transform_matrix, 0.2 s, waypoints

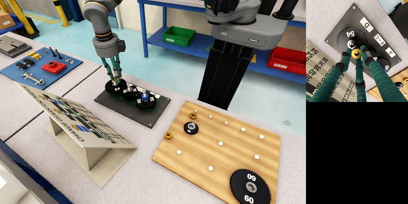R 581 -365 953, -1 1 -100, -100 -3 1, 30. Base. Camera 947 140 1436, -52 -41 -75, -58 81 -5
matrix: 0.034 -0.999 -0.008 0.581 -0.999 -0.035 0.005 -0.365 -0.006 0.008 -1.000 0.953; gripper: 0.030
base: 0.000 0.000 0.000

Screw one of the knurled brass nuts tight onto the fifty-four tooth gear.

matrix: 0.105 -0.994 0.008 0.586 -0.994 -0.105 -0.006 -0.383 0.007 -0.007 -1.000 0.948; gripper: 0.022
